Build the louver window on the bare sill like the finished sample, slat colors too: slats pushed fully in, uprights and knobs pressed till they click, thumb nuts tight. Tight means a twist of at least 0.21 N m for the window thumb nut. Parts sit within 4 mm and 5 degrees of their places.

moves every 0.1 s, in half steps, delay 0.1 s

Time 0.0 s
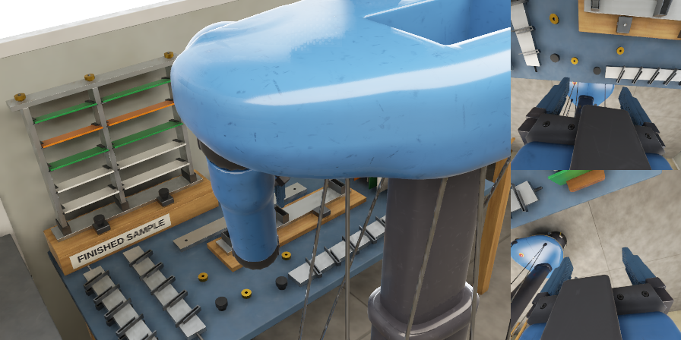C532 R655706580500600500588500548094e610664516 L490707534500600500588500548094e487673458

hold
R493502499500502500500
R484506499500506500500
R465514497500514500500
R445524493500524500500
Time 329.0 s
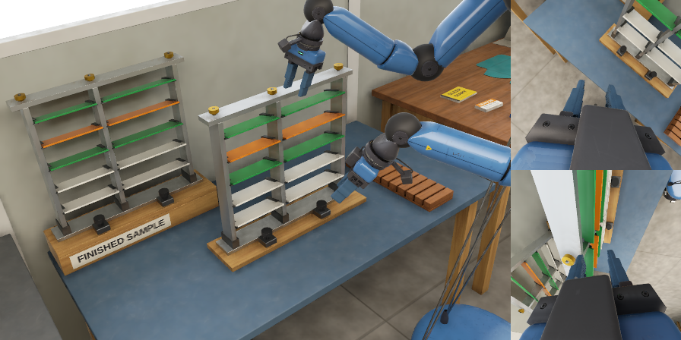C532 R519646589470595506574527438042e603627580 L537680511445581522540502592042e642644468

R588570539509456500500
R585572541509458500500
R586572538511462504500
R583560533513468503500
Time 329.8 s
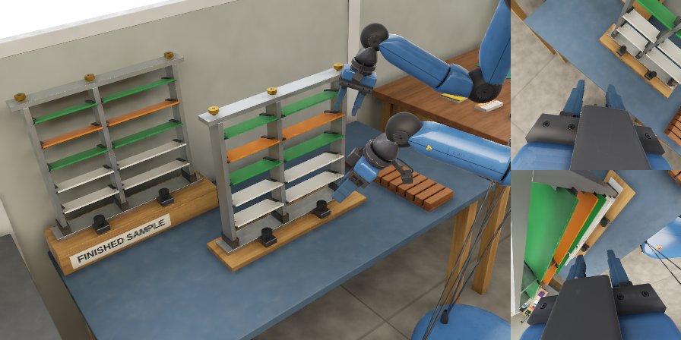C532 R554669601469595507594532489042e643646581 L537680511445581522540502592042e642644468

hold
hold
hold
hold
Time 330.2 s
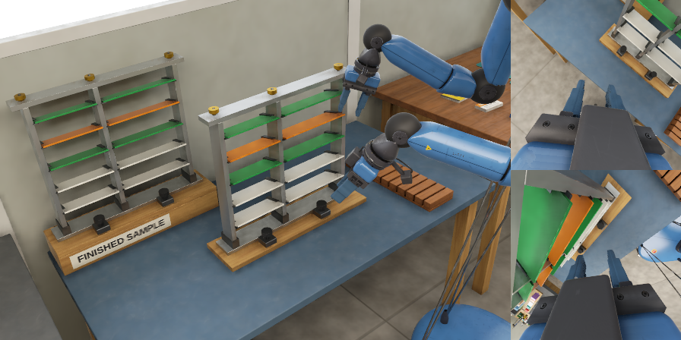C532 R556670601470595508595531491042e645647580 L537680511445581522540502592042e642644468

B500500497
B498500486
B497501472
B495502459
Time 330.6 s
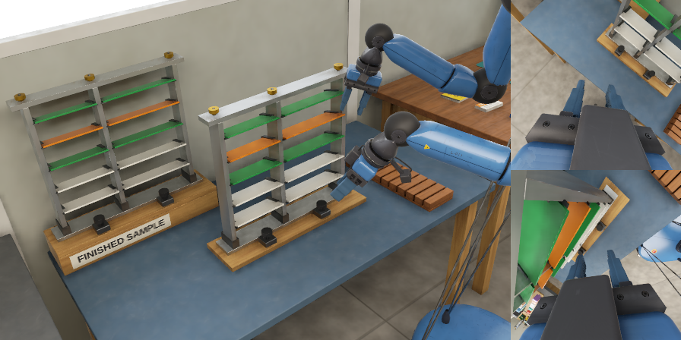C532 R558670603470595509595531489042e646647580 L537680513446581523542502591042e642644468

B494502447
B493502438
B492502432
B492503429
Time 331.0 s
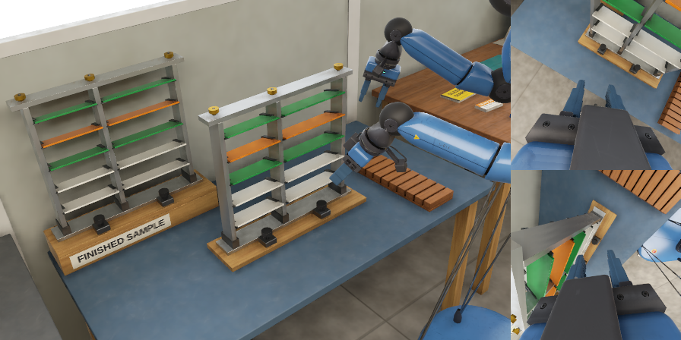C532 R577670617472595514591531472042e658647579 L540680533451581533558502582042e636644469

B492503430
B493503434
B494502441
R500500500 B495502451
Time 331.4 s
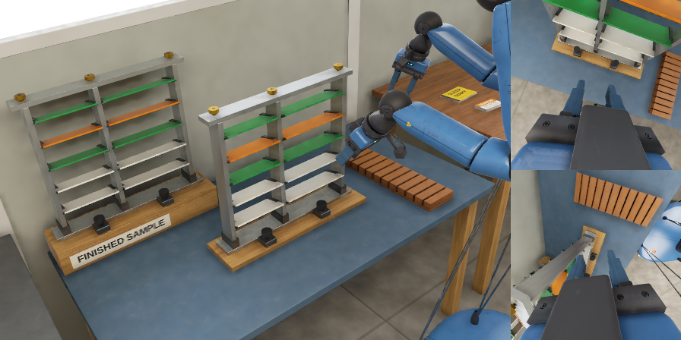C532 R599670628475595519584531455042e673647575 L547680552458581541572502570042e628644472

B496501464
B497500477
hold
hold
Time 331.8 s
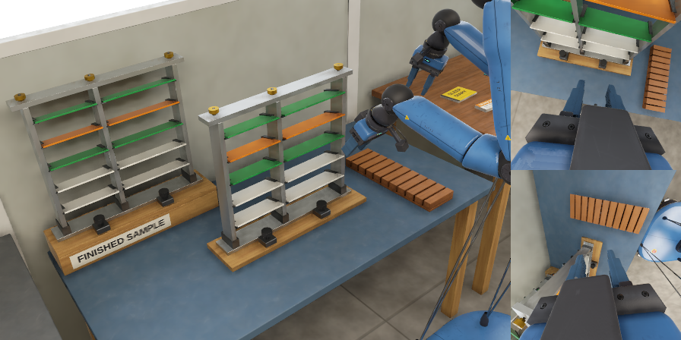C532 R614670633478595522578531446042e681647572 L553680564463581546580502560042e624644475

hold
L497500499
R496498500502494499500 L491494500499496498500
R489494501503488496500 L481488503500490496500
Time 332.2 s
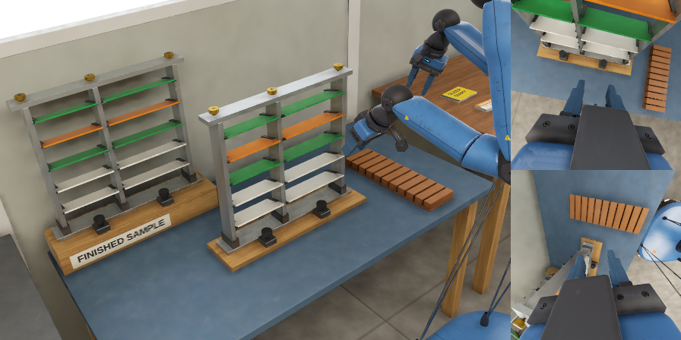C532 R614670633478595522578531446042e681647572 L553680564463581546580502560042e624644475

R479490502504478494500 L463480502501482493500
R468488502507466492500 L441470502502474490500
R454484507511454490500 L420462506502466486500
R447480510512448488500 L406458508503458483500
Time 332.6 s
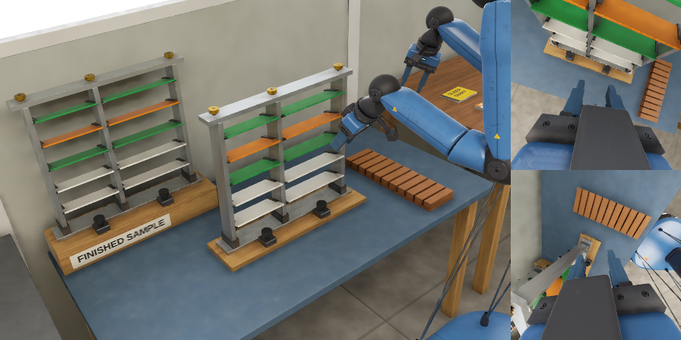C532 R609668633478595521588529461042e677646574 L545675564461582542571497571042e620646482

R443476510512444488500 L399456507503454483500
R443474510512444488500 L397456508503454483500
R445474511512444488500 L399454507503454483500
R449474509512444488500 L402450506504454485500
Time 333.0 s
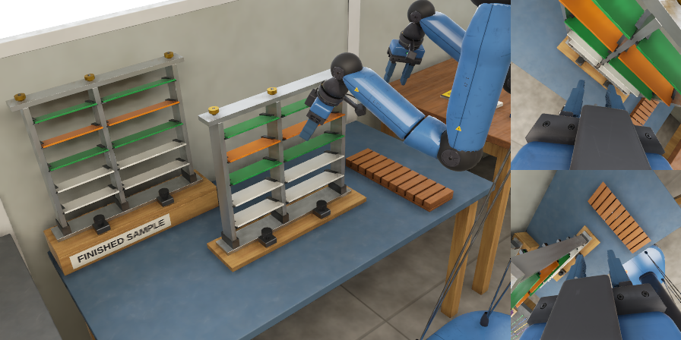C532 R597663636478595521598521504042e667642580 L523666566461587531542488590042e602648501

R452472506513444489500 L403446503505454484500
R456472501513444489500 L403444498505454484500
R460470500513442489500 L405444497505452484500
R462470499513442489500 L406446499506452481500
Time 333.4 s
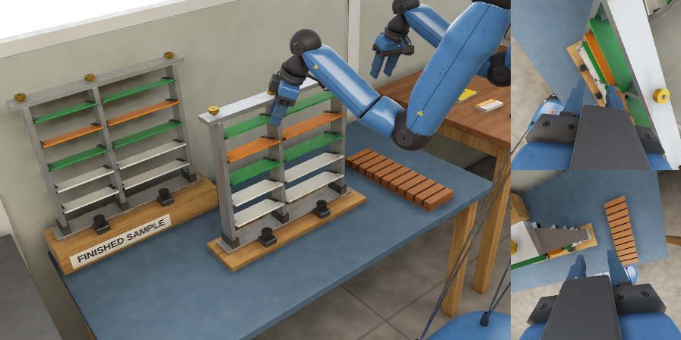C532 R586657637478595520588510546042e658637585 L501654567463591520506481598042e579642516

R465470497511444490500 L402452504506452479500
R469470495511444490500 L402460508505454478500
R470470497512442492500 L412468512502458477500
R470468499510442493500 L422474514499462476500
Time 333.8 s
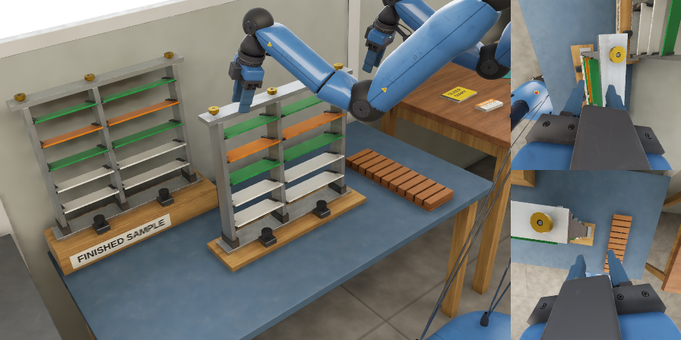C532 R578651637477596519560498580042e651633588 L479644568473596512467479592042e556627526

R470470503510442493500 L436482511497464475500
R468470507512442492500 L452486506497468475500
R466474508511444490500 L466490499497474479500
R461476508508444489500 L477498494494478483500
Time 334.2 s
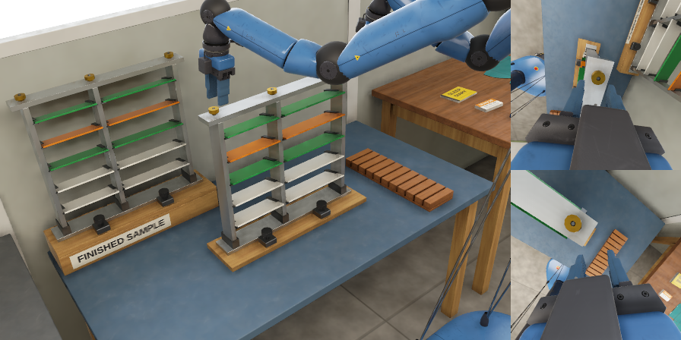C532 R570643638475596516513487598042e644628591 L463639570492600503437493578042e538605532

R459480507505442488500 L488510495497486488500
R456484506504444485500 L496518497499492494500
R458488501502446481500 L499516498499496498500
R459492493500446478500 L500508500
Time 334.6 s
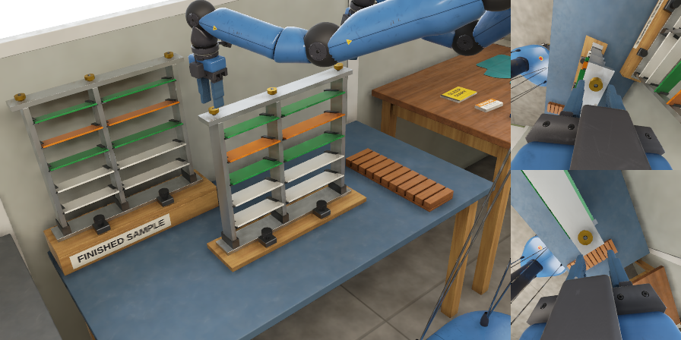C532 R560640639481598509468485594042e635618596 L461642569500600500429500571042e532595534

R465498484497450477500
R475502477494458478500
R485512478494470483500
R492518484497480488500
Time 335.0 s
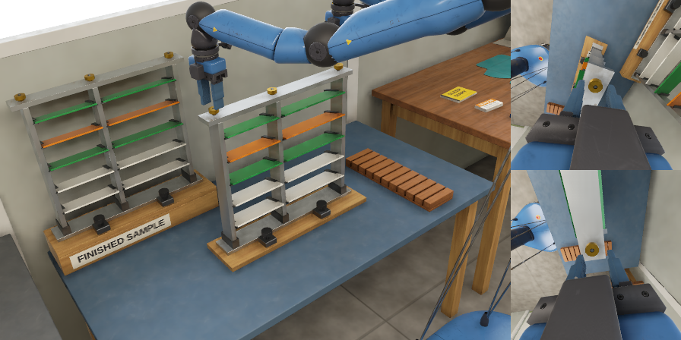C532 R553640636496600501436496577042e625603598 L461643569500600500429500571042e532595534

R498514492499490494500
R501508497
R500504500
hold
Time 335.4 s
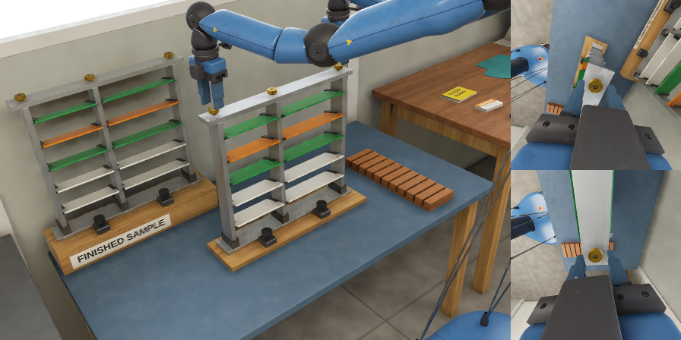C532 R553643634500600500431500572042e622600598 L461643569500600500429500571042e532595534

hold
hold
R502506499 L500506500
R504512498 L501514502
R504518498 L503518501
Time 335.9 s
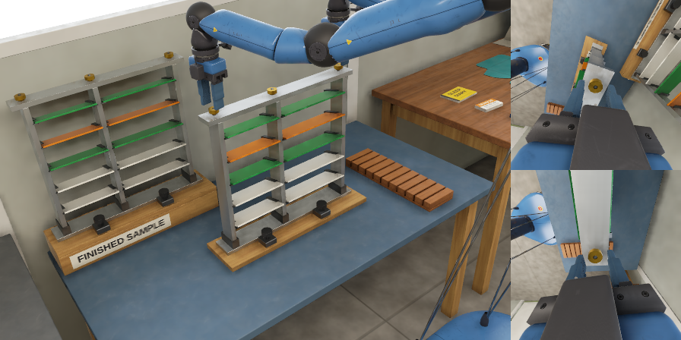C532 R553644634500600500431500572042e622600598 L461643569500600500429500571042e532595534

R502520499 L503520501
R500514500 L500516500
R500508500 L500508500
hold
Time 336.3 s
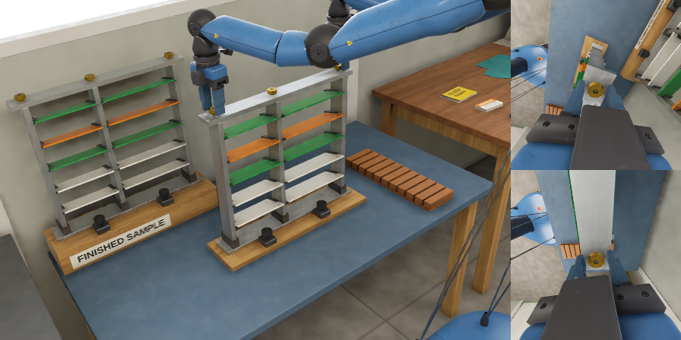C532 R553647634500600500431500572042e623601597 L461647569500600500429500571042e532596534

hold
R500498500500500500478 L502500499500500500479
hold
L500498500
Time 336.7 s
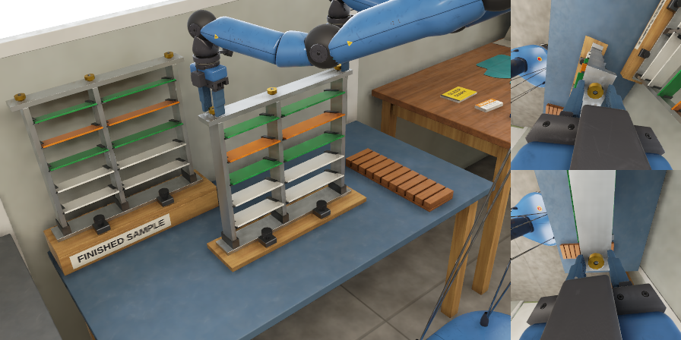C532 R553648634500600500431500572042e623601597 L461648569500600500429500571042e532596534

hold
hold
hold
hold
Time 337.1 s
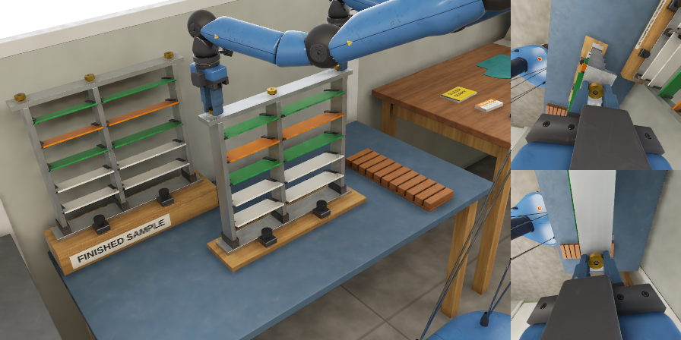C532 R553648634500600500431500572027e623601597 L461648569500600500429500571027e532596534

hold
R500498500500508500500 L500500500500508500500
R500498500500546500500 L500500500500546500500
R500498500500586500500 L500500500500586500500
R500500500500602500500 L500500500500602500500
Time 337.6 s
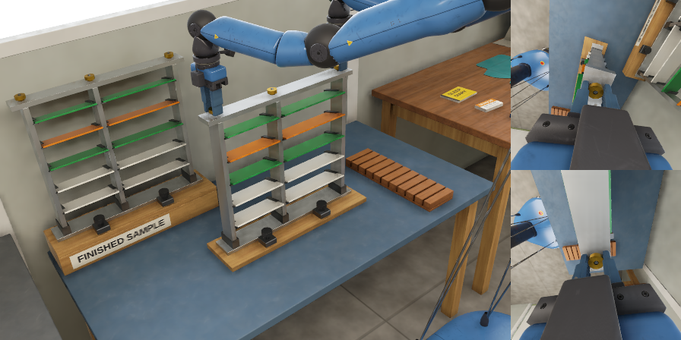C532 R553648634500600500443500582027e623601597 L461648569500600500441500581027e532595534

R500500500500606500500 L500500500500604500500
R500498500500606500500 L500500500500606500500
R500498500500606500500 L502500499500606500500
R500498500500606500500 L502500499500606500500
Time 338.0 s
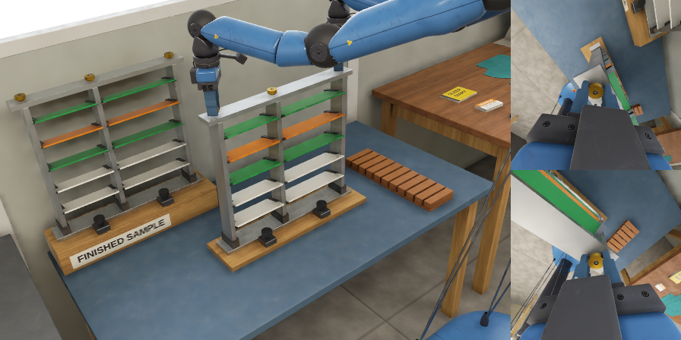C532 R553648634500600500519500598027e623601597 L461648569500600500517500599027e532595534

R500498500500606500500 L502500499500606500500
R500498500500606500500 L502500499500606500500
R500498500500606500500 L499500498500606500500
R500498500500606500500 L499500498500606500500
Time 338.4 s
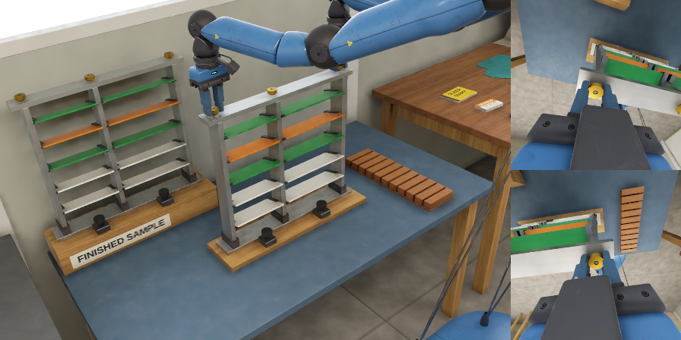C532 R553648634500600500585500553027e623601597 L461648569500600500583500555027e533596534

R500500500500606500500 L500500500500606500500
R500500500502606499500 L500500500500606500500
R499500498502606499500 L499500498500606500500
R499498498500606500500 L499500498500606500500
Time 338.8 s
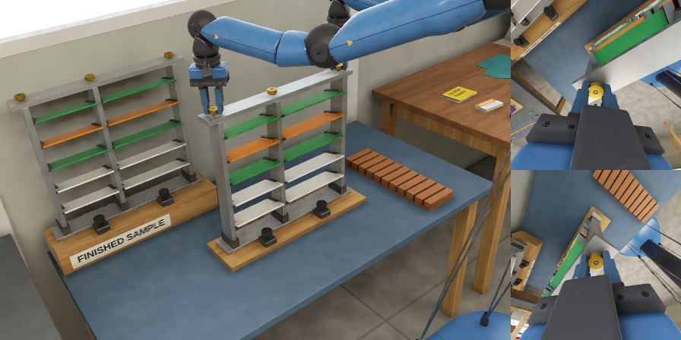C532 R553648634500600500597500474027e623601597 L461648569500600500597500477026e532596534

R499498498500606500500 L500500500500606500500
R500498500500606500500 L500500500500606500500
R499498498500604500500 L499500498500606500500
R499498498500606500500 L499500498500606500500
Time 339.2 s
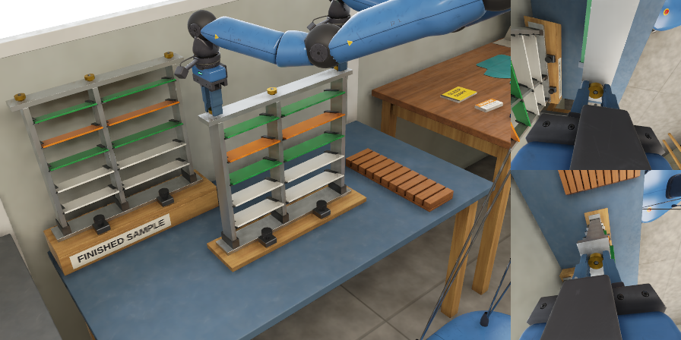C532 R553648634500600500548500412027e623601597 L461648569500600500550500413026e532596534

R500498500500592500510 L499500498500592500511
R500498500500516500500 L500500500500516500500
R500498500500436500500 L499500498500434500500
R500498500500400500500 L499500498500400500500
